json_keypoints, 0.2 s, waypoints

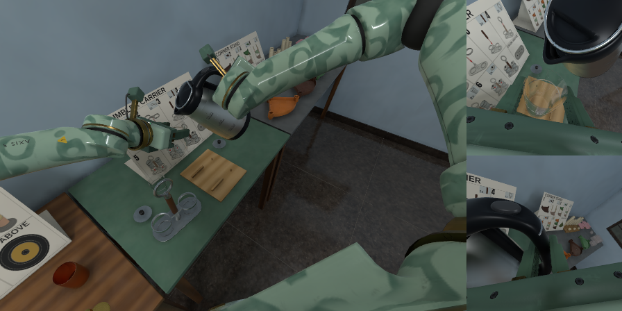R 594 -220 1196, 90 -27 -34, 8 -66 74, 17. L 565 -42 1093, 56 -61 -56, -74 -67 0, 57. Base. Camera 112 -31 1464, 61 -25 -75, -38 -92 0
{"right": {"points": [485.8, -188.2, 1236.6, 592.5, -207.9, 1182.1, 595.6, -232.6, 1209.8]}, "left": {"points": [498.5, 31.3, 1160.0, 536.5, -68.3, 1092.7, 594.0, -16.6, 1093.0]}, "base": [0.0, 0.0, 0.000]}

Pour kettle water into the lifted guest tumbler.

{"right": {"points": [484.6, -187.5, 1239.9, 592.3, -212.4, 1192.1, 593.9, -225.9, 1206.9]}, "left": {"points": [497.1, 31.5, 1160.9, 536.9, -66.7, 1093.7, 591.3, -17.4, 1094.0]}}
